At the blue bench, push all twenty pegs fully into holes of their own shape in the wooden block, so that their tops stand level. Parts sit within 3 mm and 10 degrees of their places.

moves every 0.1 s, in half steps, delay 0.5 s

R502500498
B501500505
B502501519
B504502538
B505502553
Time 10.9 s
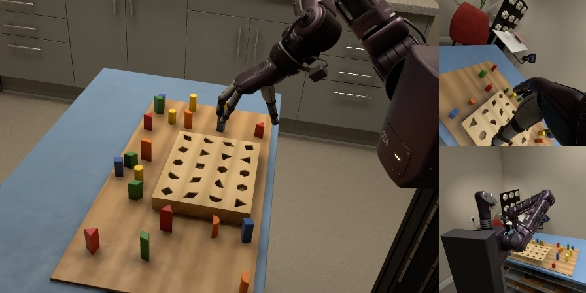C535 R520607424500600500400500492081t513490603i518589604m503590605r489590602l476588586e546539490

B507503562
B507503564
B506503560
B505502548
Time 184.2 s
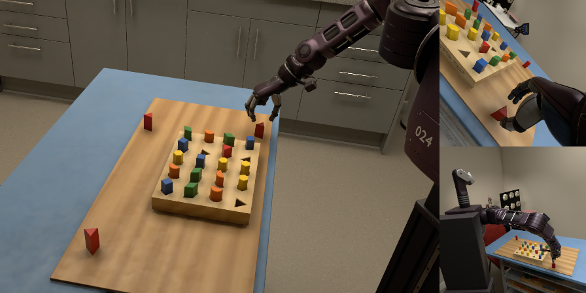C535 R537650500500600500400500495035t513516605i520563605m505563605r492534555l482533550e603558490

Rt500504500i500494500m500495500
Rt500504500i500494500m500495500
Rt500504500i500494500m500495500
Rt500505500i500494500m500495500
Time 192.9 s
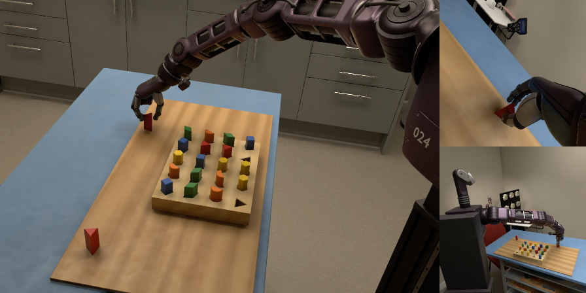C535 R462656499500600500400500492020t513523605i520556605m506555605r492534555l482532550e534574477

Ri500492499
R501494498t500506499i500498499m500498499
R501478498t501511498i499498499m499495499r500500499l500501499
R503458497500498500500t502515496i498496498m499493498r500500497l501500498
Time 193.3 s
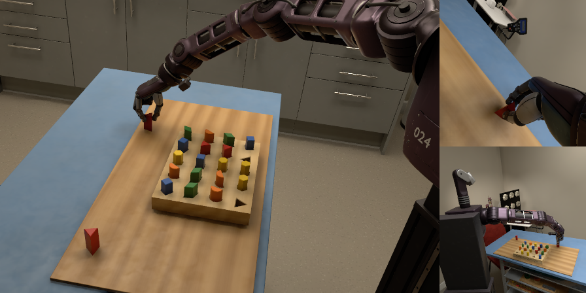C535 R463656499500600500400500492012t513526605i520550606m506551606r492534555l482532550e534575477

R508434491500492500500i498494497l501500498
R513420481500486500500t501508498i499495498m500495498r500500497l501500498
R530424460500482500500i499494498l500500498
R547442440500478500500t501509497r500500498l500500498
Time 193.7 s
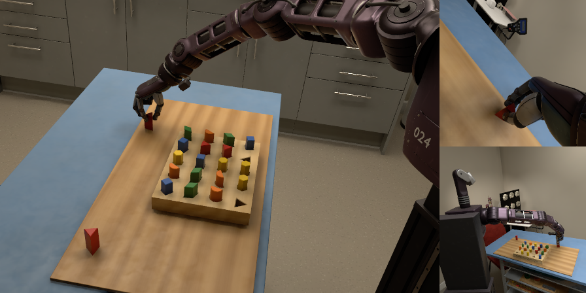C535 R463656499500600500400500492010t512526605i521547606m506550605r492534555l482532550e534575477

R558462422500476500500t501511497i498493498m500494498r500500498l500500498
R565480411500476500500t501512496r500500498
R568492408499476498500i498493497r500500498l500501498
R568496408499476498500r500501498
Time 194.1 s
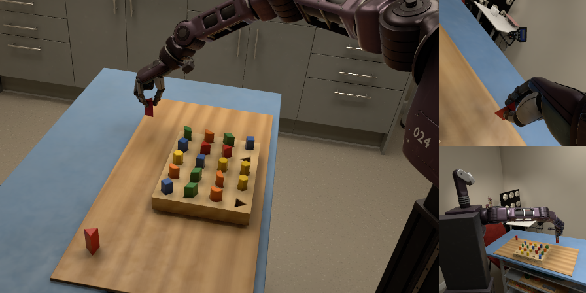C535 R464642497500600500401500485008t513528604i521547606m505549605r492533552l483533547e540566483

R566496407498474499500e517460501
R566498407498474499500
R568500406499476498500
R568500406499476498500m500494497r499501499l500501499
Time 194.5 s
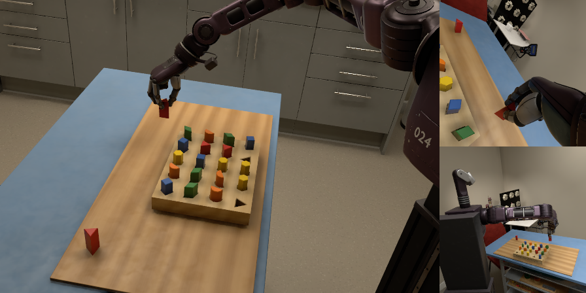C535 R476636481499600501405500469008t512528604i520547606m505549605r492533550l482533545e554558489

R568498406499476498500
R568500406499474498500
R568500406498474501500
R568502406499476498500
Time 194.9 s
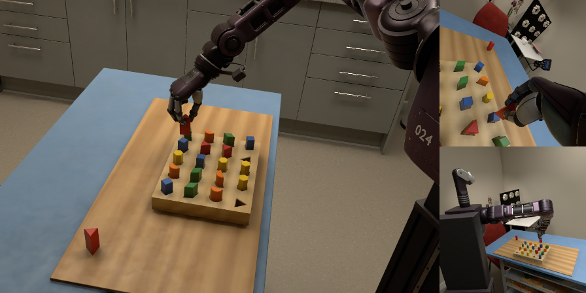C535 R490635463500600501412500453007t512528604i520547605m505549605r492534548l482534544e559550491

R566506409499476498500
R562516416500476500500
R550532431500482500500
R537544449499488498500
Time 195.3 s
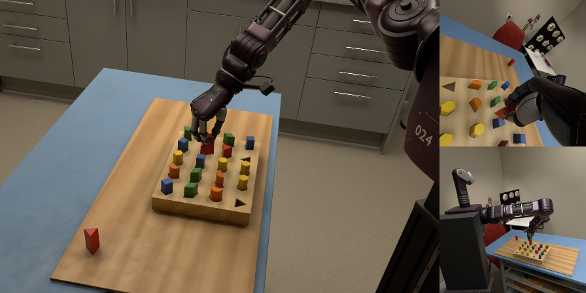C535 R504634444500600501422500438007t512528604i520547605m505549605r491535547l482535543e562549491

R520544471499492498500t502510497i498494498m500495498r500501499
R509536489t502508498i498495498m500496498
R503522495500498500500r500501500
hold
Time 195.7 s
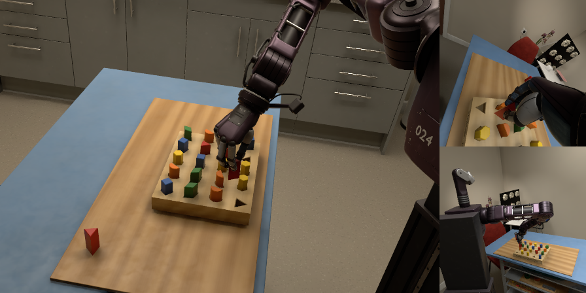C535 R516636428500600501432500427007t512528604i520547605m505549605r491535547l482535543e560553491

Rt501509497
hold
hold
hold
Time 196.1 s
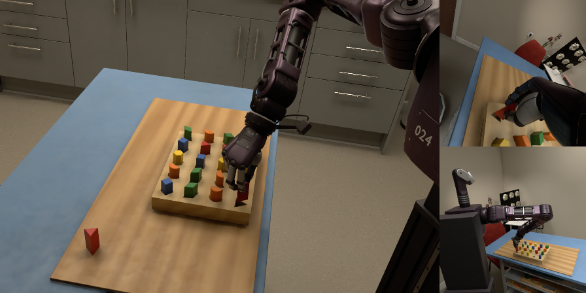C535 R521645421500600500436500423008t513527604i520547606m505549605r491536547l482535543e553559489

R500500500
R498502501
Rt500508498
hold
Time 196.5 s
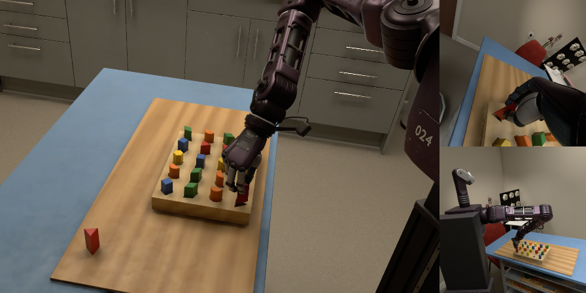C535 R521645421500600500437500423008t513527604i520548605m505549605r491536547l482535543e552560489

hold
R501500498499500502500
R502504499500500506500
R502508499500500506500
R501510498
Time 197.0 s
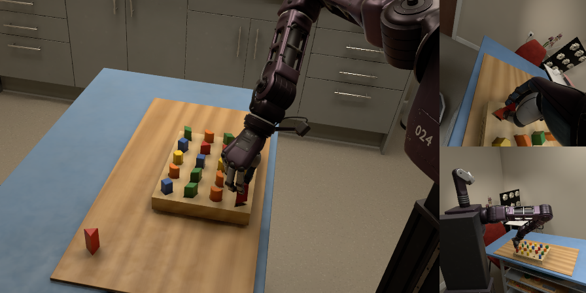C535 R520646422500600500437500423008t513527604i520548605m505549605r491536547l482535543e552560489

R499510498
R499512498
R501512498
R501512498
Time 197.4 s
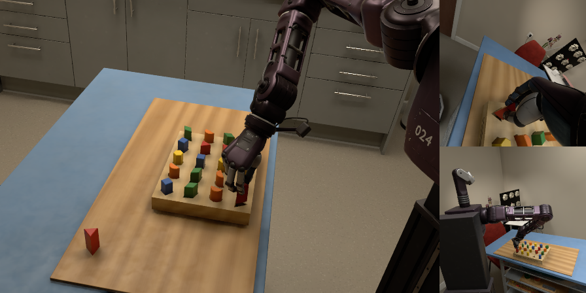C535 R520646422498600500437499423008t512527604i520547605m505549605r491536547l482535543e552560489

R499512498
R499512498
R501510498
R501510498
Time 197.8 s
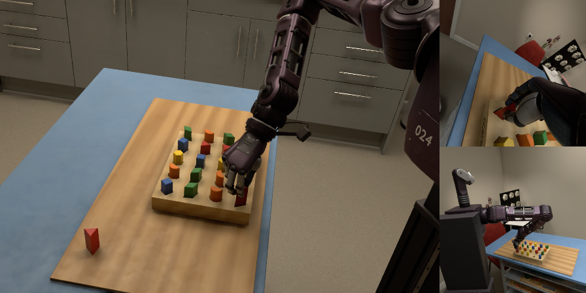C535 R520648422497600500437498423008t512527604i520547605m505549605r491536547l482535543e551561488

hold
hold
Rt500510497
R499502498t500511496i499494498
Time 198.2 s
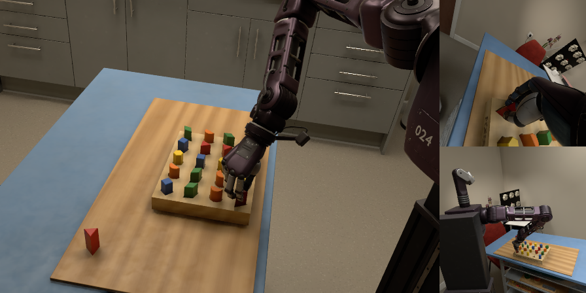C535 R520651422497600500437498423008t512527604i520547605m505549605r491536547l482535543e549562487

Rt500513496m500495498
Rt500510497i499495498m500496498
R499500498t500504499i499498499m500498499
R499498498t500499500i500501500m500501500
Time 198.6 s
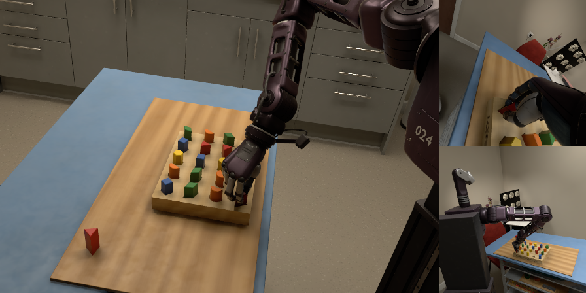C535 R521652422497600500437498423008t512527604i520547605m505549605r491536547l482535543e548563487

R499496498t500497500i500503500m500503500
R499496498t500495500i500505500m500505500
Rt501487500i501515500m500513500r500499503l500498502
R501500498t501490500i500514500l500498505
Rt500495500i499508500r500498504
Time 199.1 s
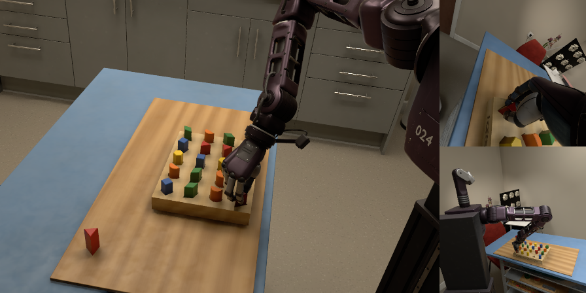C535 R521652422497600500437498423008t512527604i520547605m505549605r491536547l482535543e548563487

R499496498i499502500m501502500r500499504l500500502
R497478497500502500500r500499504l501500501
R492460494500506500500r500500503l501500501
R471454486500518500500
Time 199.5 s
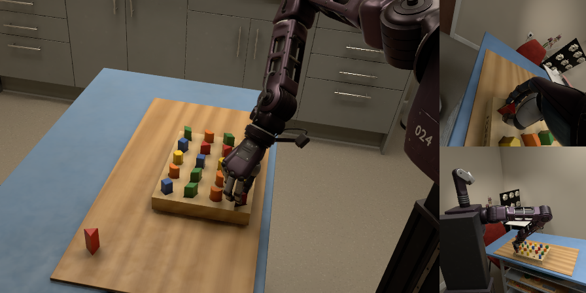C535 R521652422497600500437498423022t512521604i520555605m505556605r491536548l482534543e548562487

R444456473500532500500r500500501l500500501
R414472459499546498500r500500501l500500502
R391488449499558498500
R379500447499564498500
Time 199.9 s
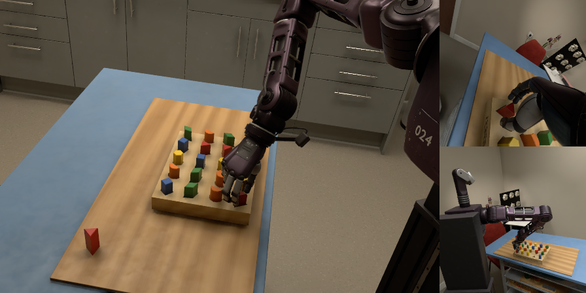C535 R520650422497600500436498423035t512516604i520563605m505563605r492534553l482533547e549562488

R377506445500564500500e395528421
R377506445500564500500e396522406
R377506445502564499500
R379506445500564500500
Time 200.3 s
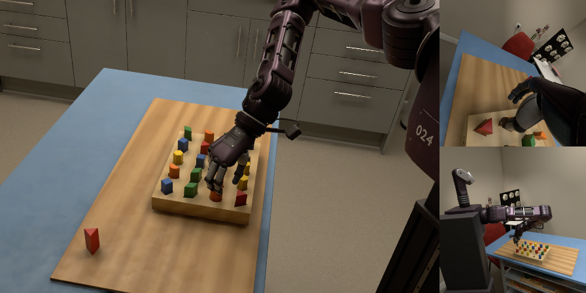C535 R510642417498600500421498438035t512516604i520563605m506563605r492534555l482533549e545562486

R381508446501564502500
R396510452501554502500
R410512458501542502500e460518401
R437516473501524502500
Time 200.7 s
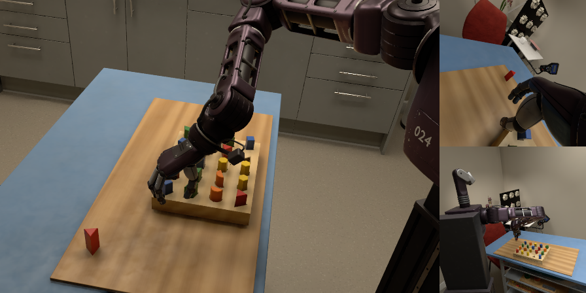C535 R484642406500600500402500479035t512516604i520563605m506563605r492534556l482533550e524568470

R462516484501510502500
R484512494
hold
R502500499501500502500
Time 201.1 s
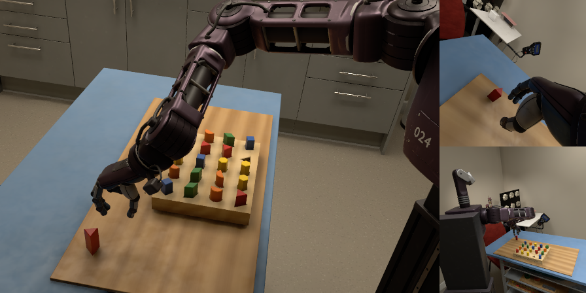C535 R460644396501600500403501522035t512516604i520563605m506563605r492534556l482533550e510574448

hold
hold
hold
hold
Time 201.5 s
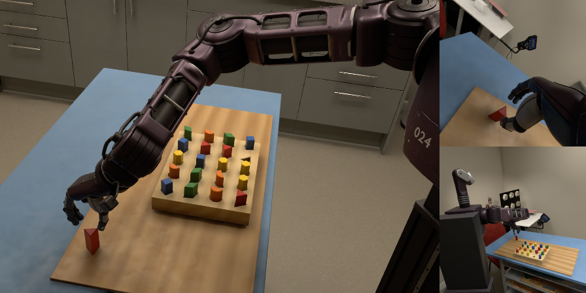C535 R451647392501600500406501533035t512516604i520563605m506563605r492534556l482533550e506576437

R504498499
hold
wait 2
R502522499t500505500i500495500m500495500
R504542499500498500500
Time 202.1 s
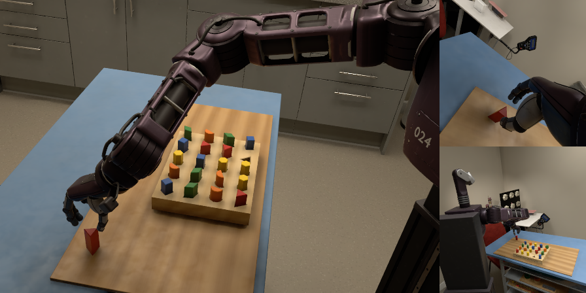C535 R451647392500600500406500533035t512516604i520563605m506563605r492534556l482533550e506576437

R504538499t500505500i500494500m500495500
R502520499t500504500i500494500m500495500
Rt500504500i500494500m500495500
Rt500504500i500494500m500495500
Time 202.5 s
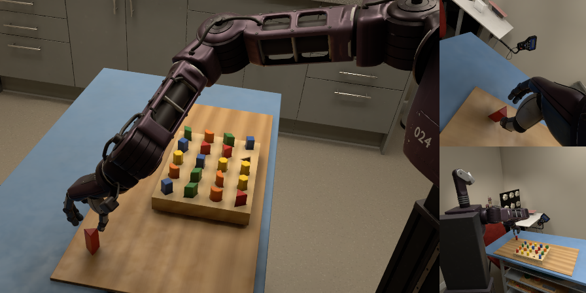C535 R451648392500600500406500533034t512516604i520563605m506563605r492534556l482533550e506576437

Rt500504500i500494500m500495500
Rt500504500i500494500m500495500
Rt500502500i500494500m500495500
Rt500499500i500493500m499500500
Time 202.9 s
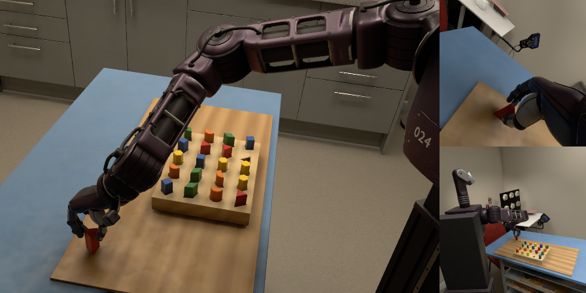C535 R451655392501600500405501532021t512522604i520555606m506556605r492534556l482533550e507580435

Rt500505499i499497499m500499499
R504496499t501511497i499497498m500497498r500500498l500500499
R504480499i499496497m500496498l501500498
R504458501501498502500r500500497
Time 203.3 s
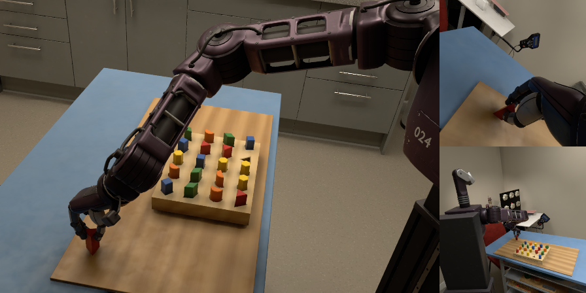C535 R451655392500600500405500532012t512525605i520549606m506550606r492534556l482533550e507580435

R511436509501496502500i498494498m499495498l501500498e500462534
R525426522500496500500r500500498l500500498e504452549
R548434542500494500500t501509498i498494498m500494498r500500498l500500498
R568450559500492500500t501510497i499493497r500500498l500500498
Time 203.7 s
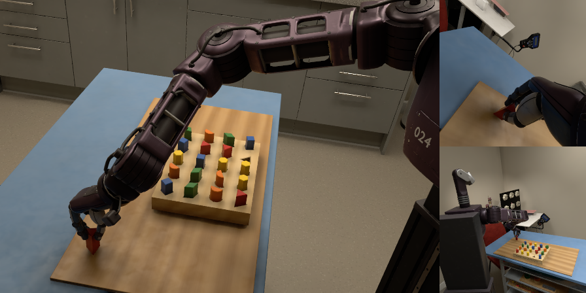C535 R451654392501600500405500532010t512526604i520547606m506550605r492534555l482533550e507580435

R577472569499492498500t502512497r500500498
R583486573499492498500r500500498l500501498
R585494573499492498500i498494498r500500498
R585494575502492499500m500494497r500501498
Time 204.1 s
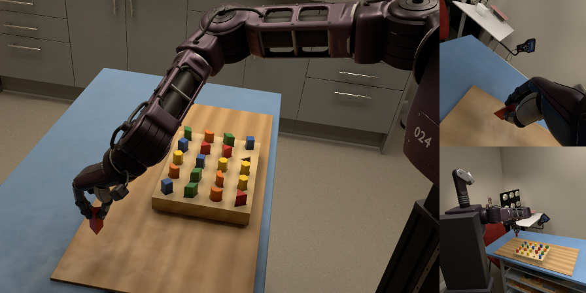C535 R454641395500600500404500530009t512527604i520547606m505549605r492534552l482533547e507573442

R586494576502492499500
R586496576499492498500
R585496573499492498500r500501499l500501499
R585496573500492500500
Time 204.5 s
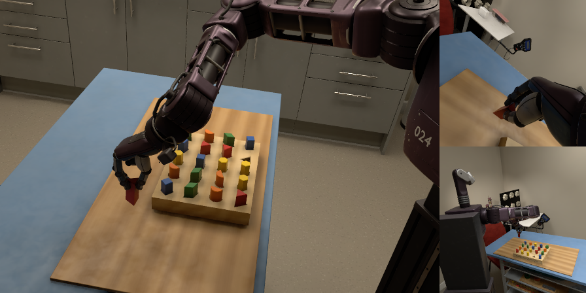C535 R470636409500600500403500524008t512527605i521546605m505549605r492534549l482533545e516569461

R583496573502492499500
R583494575501492498500
R583494573499492498500e623462540
R583496573500492500500
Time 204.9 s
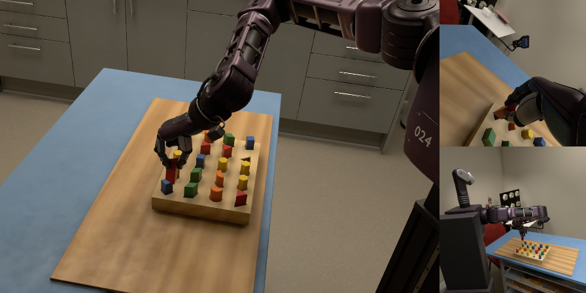C535 R487635425500600500402500518008t512527605i520546605m506549605r492534548l482534544e532565478

R582504571500492500500
R579512568499492498500
R564528558499494498500
R546542541500496500500
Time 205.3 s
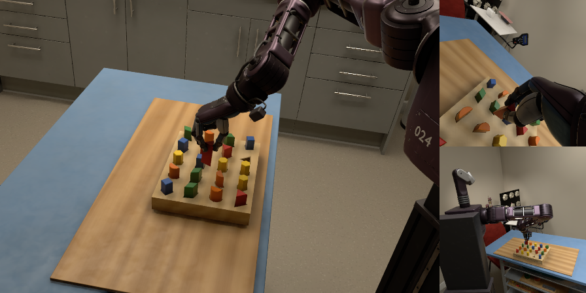C535 R505634441500600500401500512008t512527605i520546605m506549605r492535547l482535543e554558489

R523544520
R508538506
R500522500
hold
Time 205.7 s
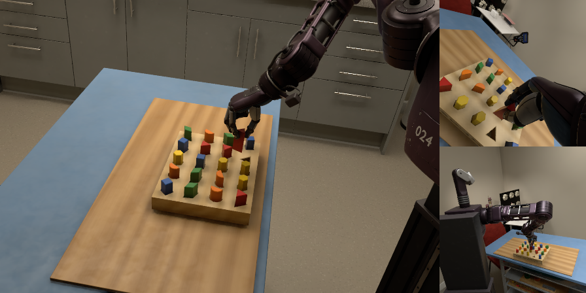C535 R522635456500600500400500506008t512527605i520546605m506549605r492535547l482535543e578549493

hold
hold
hold
hold
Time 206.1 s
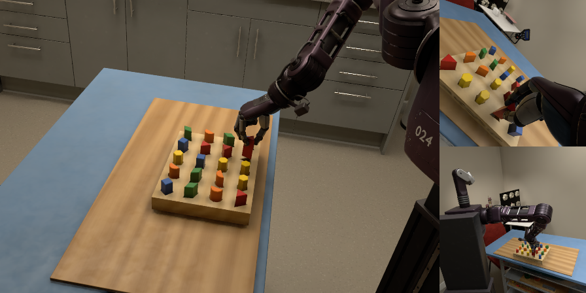C535 R526644461499600500400499505008t512527605i520546605m506549605r492535547l482535543e584552493

R496500495
hold
R497500497
hold
hold
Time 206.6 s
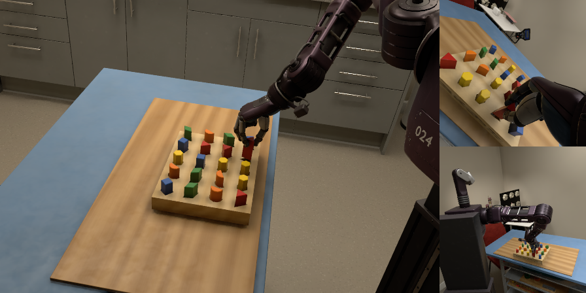C535 R526644461500600500400500505008t512527605i520546605m506549605r492535547l482535543e583552493

hold
R499500498503502497500
R499502498505506496500
R499504496507506496500
R499504496508506498500i498495498m499493497r499501499
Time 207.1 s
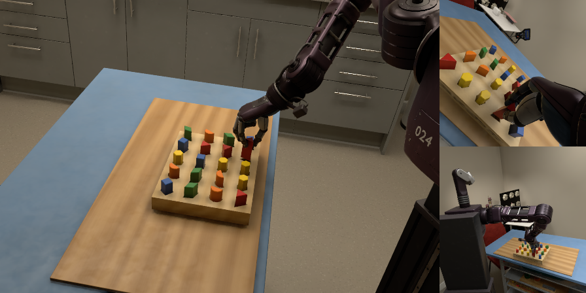C535 R526644460500600500400500505008t512527605i520546605m506549605r492535547l482535543e583553493

R499506496506504498500
R499510498
R499512498
R499512498
R499510498t501512496i499493498m500495498
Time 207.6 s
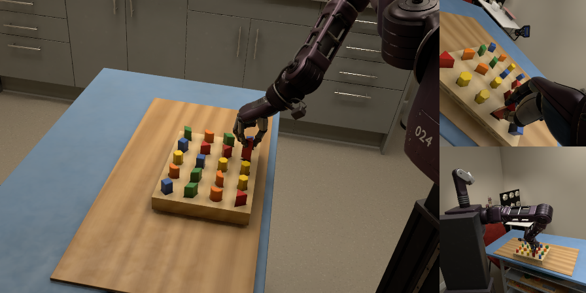C535 R526645460502600503400502508008t512527605i520546605m506549605r492535547l482535543e581553493

R499512498
R499512498
R499512498e485502500
R499510498e481498499
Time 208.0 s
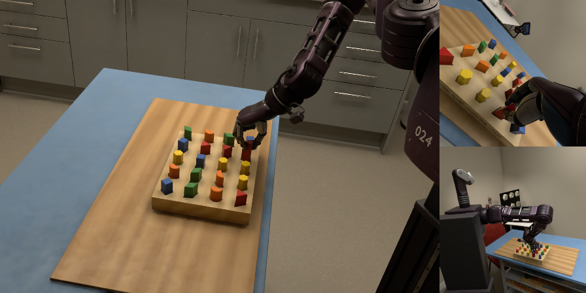C535 R526646460503600505401502510008t512527605i520547605m505549605r491536547l482535543e578554493

R499512498
R499512496
R499510498
R499506498
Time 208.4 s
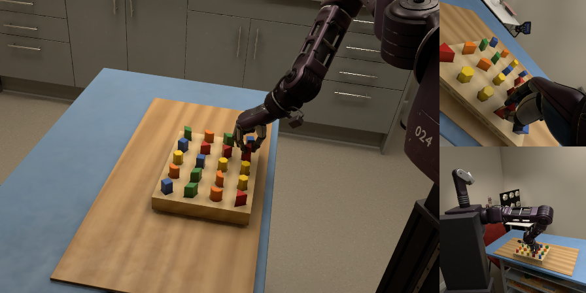C535 R526649460503600505401502510007t512528604i521546606m505549605r491536547l482535543e577556493

hold
Rt503512496i498493497m500494497
hold
Rt502509497i498495498m500496498e493498496
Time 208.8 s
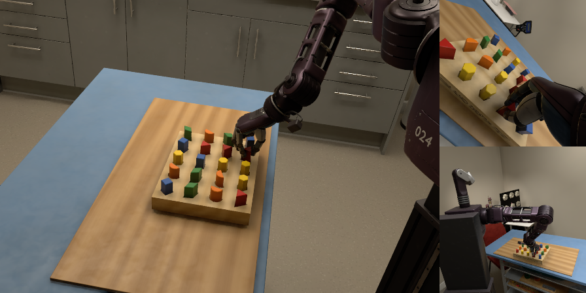C535 R526651460503600505401502510007t512528604i521546606m505549605r491536547l482535543e573557493

Rt500503500i500499500m500499500
R499498498t500499500i500501500m500501500e491494497
R499496498t500498500i500503500m500504500e491490498
R499492498t500496500i500505500m500506500e498492499
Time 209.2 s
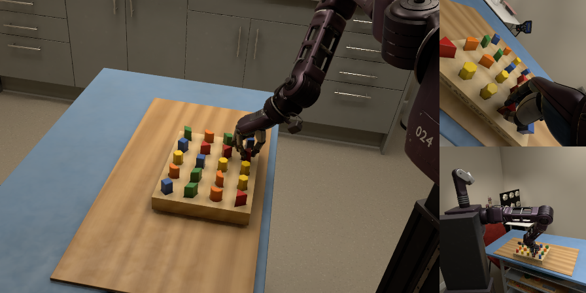C535 R526652460502600505401502510007t512527604i520546606m505548605r491536547l482535543e573557493

R499478496t500490500i501514500m500511500r500499503l500500501e511482501
R501460498t501493500i499513499l500498505e530474501
R507438502496502501500t501498500i499508500m500505500r500499506l500499503e554454500
R514422511494502502500i499501500m500501500r500499503e574438494
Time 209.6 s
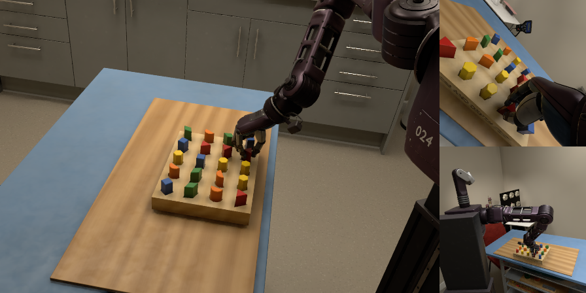C535 R526652460502600505401502510010t512526605i521546606m505549605r491536547l482535543e571556493

R530420522495500504500l501499502e587426484
R540430530495498504500r500500502l501499503
R540446530
R530464524498500501500
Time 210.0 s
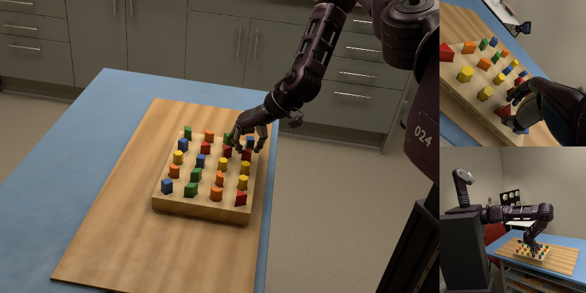C535 R526647460503600505401502510029t512518605i521559605m505559605r491535549l481534545e573553493

R514482512r500500502l500500501
R504494505
hold
R499500498
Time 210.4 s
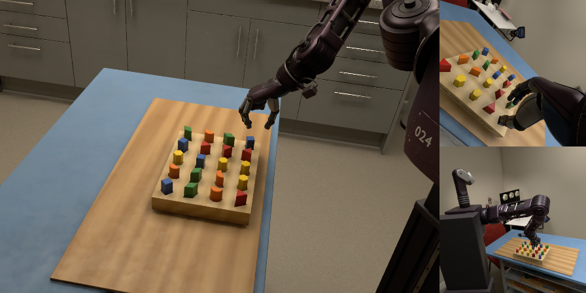C535 R531632465501600501401501510029t513519605i520560605m505560605r491534553l482533548e590538490

hold
hold
hold
hold
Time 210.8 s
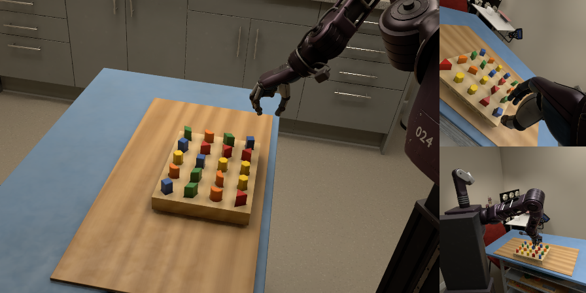C535 R536627468500600500401500510028t513519605i520560605m505560605r491534555l482533550e597532487

hold
hold
hold
hold
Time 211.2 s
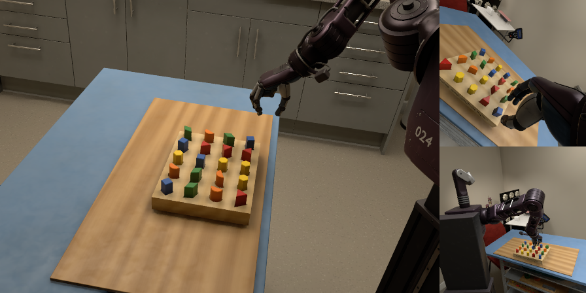C535 R536627468500600500401500510028t513519605i520560605m505560605r491534555l482533550e597532487

hold
hold
hold
hold
